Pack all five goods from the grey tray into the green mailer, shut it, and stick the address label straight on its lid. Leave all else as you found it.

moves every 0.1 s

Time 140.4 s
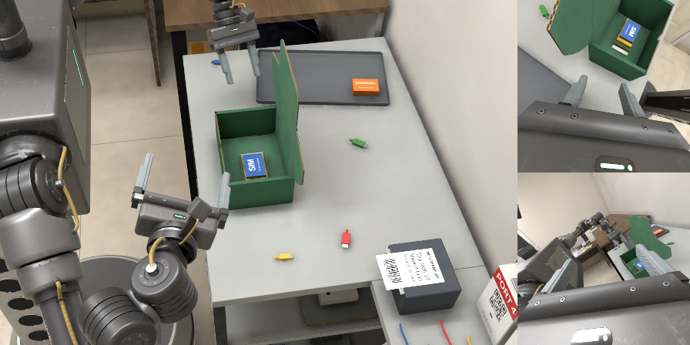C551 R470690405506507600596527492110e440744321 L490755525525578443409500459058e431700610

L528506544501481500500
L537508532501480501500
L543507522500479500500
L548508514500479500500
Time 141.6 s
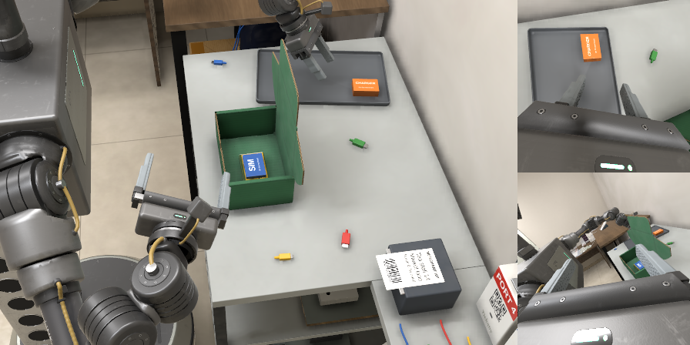C551 R470690405506507600596527492110e441744321 L543764544557579480469499405063e452703595

L550508504501479500500
L548508503501480499500
L542506503500482499500
L531504502500487499500
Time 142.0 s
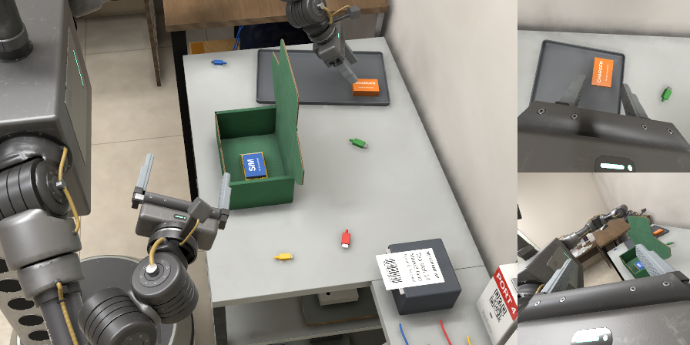C551 R470690405506507600596527492110e441744321 L560767546560579495493499400063e464704581

L520502501501491500500
L510501500
hold
hold
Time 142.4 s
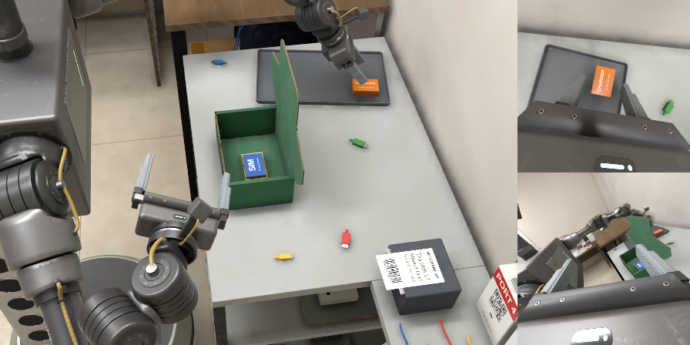C551 R470690405506507600596527492110e441744321 L564767546560580499498500400063e468705575

hold
hold
L503504499
L506509499499500499500
L510517498
